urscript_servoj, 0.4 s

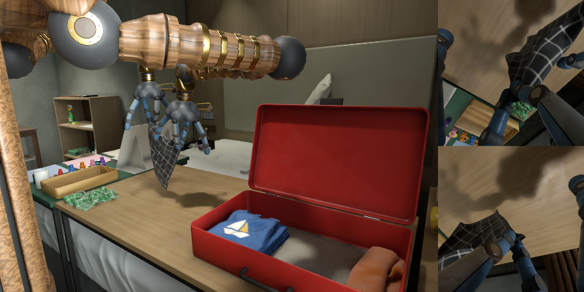R joints 30 85 -94 118 82 -76 -108, 550 48 262, 2 23 -97, -96 -28 -8, 0, tips 0 -3 181, 116 0 177, -2 11 184, -116 0 177. L joints 57 105 -97 123 99 -77 147, 567 244 329, -1 1 -100, -12 -99 0, 0, tips 0 11 182, 116 0 177, -1 -7 182, -115 0 177. Torso joints 396. Base. Camera -184 -768 502, 75 63 -23, 64 -77 -4
servoj([0.5261, 1.4775, -1.6365, 2.0643, 1.4396, -1.3270, -1.8935]) # right
rq_move(255) # right
set_thumb([0.000, -0.003, 0.181]) # right
set_index([0.116, 0.000, 0.177]) # right
set_middle([-0.002, 0.011, 0.184]) # right
set_ring([-0.116, 0.000, 0.177]) # right
servoj([1.0025, 1.8360, -1.6894, 2.1506, 1.7309, -1.3353, 2.5657]) # left
rq_move(255) # left
set_thumb([0.000, 0.011, 0.182]) # left
set_index([0.116, 0.000, 0.177]) # left
set_middle([-0.001, -0.007, 0.182]) # left
set_ring([-0.115, 0.000, 0.177]) # left
set_torso([0.396])
set_base([0.000, 0.000, 0.0000])

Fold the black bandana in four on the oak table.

servoj([0.4628, 1.5606, -1.6269, 2.0068, 1.5312, -1.4147, -1.9155]) # right
set_thumb([0.000, 0.016, 0.169]) # right
set_middle([0.000, -0.021, 0.164]) # right
servoj([0.9962, 1.8363, -1.7158, 2.1532, 1.7185, -1.3061, 2.7610]) # left
set_thumb([0.000, -0.013, 0.168]) # left
set_middle([0.000, 0.023, 0.164]) # left
set_base([0.000, 0.000, 0.0004])
